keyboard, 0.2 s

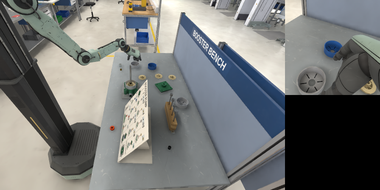R -45 688 1252, -2 91 41, 100 1 3, 72, tips 19 -7 149, 20 114 151, 8 52 89, -13 49 79. Base. Camera 808, 3 68 73, 100 -4 0

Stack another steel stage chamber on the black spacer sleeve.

> f25 w17 q2
